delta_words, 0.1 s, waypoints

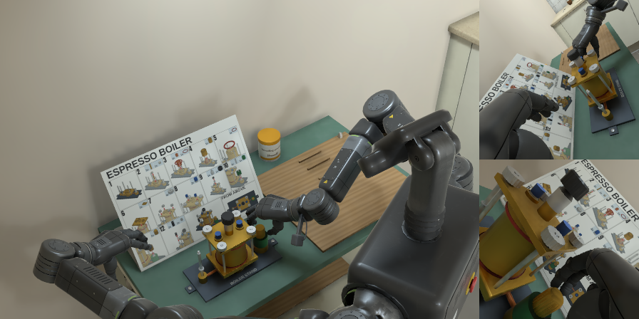R -7 1194 1064, -26 93 26, -88 -33 34, 35, tips 15 22 124, 24 72 125, 6 72 126, -10 40 66, -21 39 59. L -319 1073 857, 19 96 22, -61 28 -74, 96, tips 15 12 123, 21 -106 124, 4 -106 125, -13 -107 122, -28 -104 102. Base. Camera 1281, -4 66 75, 100 6 0

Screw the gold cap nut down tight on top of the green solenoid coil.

R left 1 near 2 ccw 25 open 1t500499500i500500500m500501499r500499499l500500500 L right 1 away 1 tipaway 0 B500500500
